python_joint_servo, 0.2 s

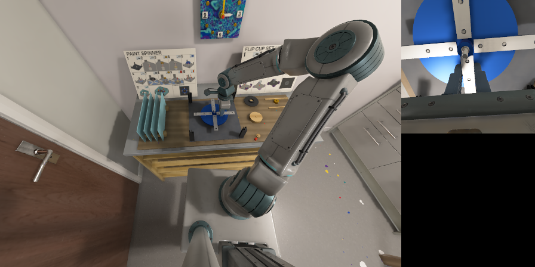R joints 36 37 56 118 -42 48 -50, 490 61 68, 0 0 -100, 100 9 0, 19. Torso joints 514. Base. Camera -9 153 660, 51 3 -86, 5 -100 0
arm.servo_j([0.628, 0.645, 0.980, 2.060, -0.740, 0.836, -0.866])
arm.gripper.move(0.019)
torso.move(0.514)
base.move(0.000, 0.000, 0.000)

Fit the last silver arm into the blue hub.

arm.servo_j([0.627, 0.646, 0.978, 2.060, -0.742, 0.834, -0.864])
arm.gripper.move(0.035)
